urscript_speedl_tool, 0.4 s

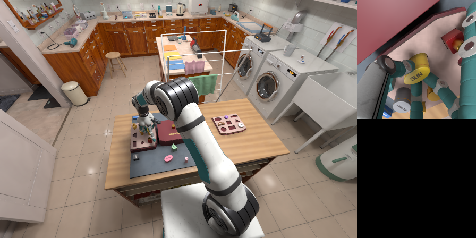R -202 739 550, 1 100 0, -98 1 -20, 19, tips 0 -17 146, 97 -32 142, 11 14 146, -10 14 146, -89 -29 145. Base. Camera 839, 0 76 66, 100 0 0

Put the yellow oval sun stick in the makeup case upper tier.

speedl(in_tool([0.000, 0.000, 0.004, 0.00, 0.00, 0.00]), a=5)
rq_move(249)
set_thumb([0.000, -0.003, 0.003])
set_index([0.000, 0.000, 0.000])
set_middle([0.002, -0.002, -0.002])
set_ring([0.000, 0.000, 0.000])
set_little([0.000, 0.000, 0.000])
set_base([0.000, 0.000, 0.000])
